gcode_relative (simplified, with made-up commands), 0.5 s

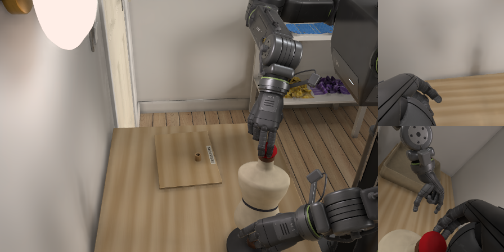R 398 304 348, 0 0 -100, 40 92 0, 30, tips 13 17 104, 20 59 105, 5 60 106, -8 36 47, -18 35 43. L 433 439 237, 17 -55 -82, -96 -29 -1, 40, tips 13 -3 105, 13 -76 106, 6 -37 62, -8 -34 55, -18 -33 50. Base. Camera 594 969 880, -3 -81 -58, -100 4 0

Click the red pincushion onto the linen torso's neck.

T1 G91 G1 X-0.1 Y-0.9 Z-7.6 A0.0 B0.0 C0.0 S15.0
T1 M100 (thumb) 0.5 4.0 -2.5
T1 M100 (index) -0.5 -2.0 -0.5
T1 M100 (middle) 0.0 -2.0 -1.0
T2 G91 G1 X-0.1 Y-0.3 Z0.2 A0.0 B0.0 C0.0 S40.7
